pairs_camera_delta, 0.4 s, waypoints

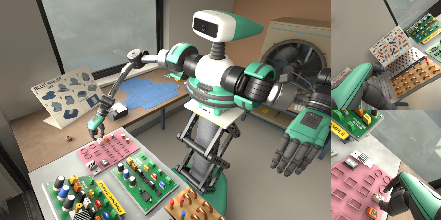R -379 156 1054, 0 83 56, -72 39 -58, 11, tips 15 28 125, 15 66 126, 6 43 74, -10 40 66, -21 39 59. L 327 121 510, -1 82 58, 73 -39 56, 96, tips 15 12 123, 21 -106 124, 4 -106 125, -13 -107 122, -28 -104 102. Base. Camera 783, 0 -82 -57

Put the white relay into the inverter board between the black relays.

R: position x=+1 y=+19 z=+12 rotation rx=+0.5 ry=+0.7 rz=+0.7 thumb thumb_x=+0 thumb_y=+1 thumb_z=+0 index index_x=+0 index_y=-1 index_z=+0 middle middle_x=+0 middle_y=+0 middle_z=+0 ring ring_x=+0 ring_y=+0 ring_z=+0 little little_x=+0 little_y=+0 little_z=-1 | L: position x=+0 y=+0 z=+0 | base forward=+0 left=+0 turn_left=+0.0
